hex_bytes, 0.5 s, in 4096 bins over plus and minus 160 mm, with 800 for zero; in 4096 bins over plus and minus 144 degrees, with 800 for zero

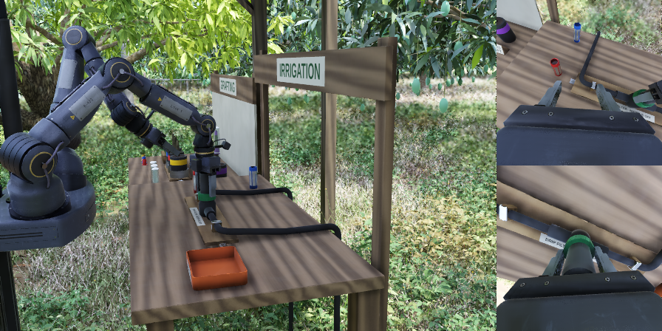R -151 420 1558, 0 100 0, 67 0 -74, 58. L -287 314 1742, 64 67 38, 51 0 -86, 68. Base. Camera 515, -1 21 98, 100 3 0

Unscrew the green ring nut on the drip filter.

8068037F38007FD48E8FD80080480080080080061F800800800
